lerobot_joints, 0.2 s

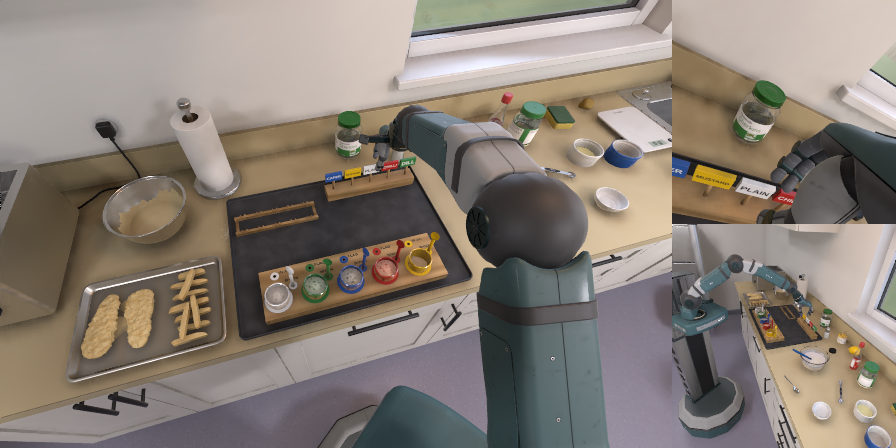R joints -46 47 72 23 15, 549 533 146, -9 13 -99, 83 55 0, 28, tips 15 25 124, 24 68 126, 7 69 125. Torso joints 707. Base. Head 40 55. Camera -4 220 738, 44 37 -82, 64 -77 0
{"j1.pos": -45.6, "j2.pos": 46.6, "j3.pos": 72.0, "j4.pos": 23.5, "j5.pos": 15.1, "grip.pos": 30, "thumb_x.pos": 15.4, "thumb_y.pos": 25.0, "thumb_z.pos": 124.0, "index_x.pos": 23.5, "index_y.pos": 68.4, "index_z.pos": 125.5, "middle_x.pos": 6.5, "middle_y.pos": 68.6, "middle_z.pos": 125.1, "t1.pos": 706.8, "forward.pos": 0.0, "left.pos": 0.0, "turn_left.pos": 0.0, "pan.pos": 39.9, "tilt.pos": 54.7}

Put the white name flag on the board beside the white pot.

{"j1.pos": -46.0, "j2.pos": 51.6, "j3.pos": 64.4, "j4.pos": 25.2, "j5.pos": 18.8, "grip.pos": 34, "thumb_x.pos": 15.3, "thumb_y.pos": 23.5, "thumb_z.pos": 123.9, "index_x.pos": 23.5, "index_y.pos": 70.8, "index_z.pos": 125.2, "middle_x.pos": 6.5, "middle_y.pos": 70.6, "middle_z.pos": 124.9, "t1.pos": 706.8, "forward.pos": -0.1, "left.pos": 0.0, "turn_left.pos": 0.0, "pan.pos": 39.8, "tilt.pos": 54.6}
